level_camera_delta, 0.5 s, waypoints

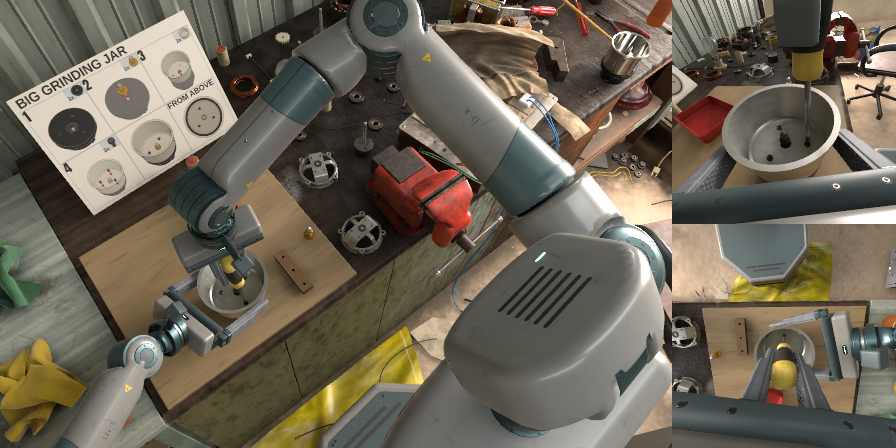R -183 868 374, -1 100 2, -88 0 -48, 29. L -201 1011 404, 52 50 69, 80 0 -60, 122. Base. Camera 1080, 0 88 48, 100 0 0

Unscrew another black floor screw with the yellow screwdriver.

R500510500500538500471 L500500500500500500490 B500500500
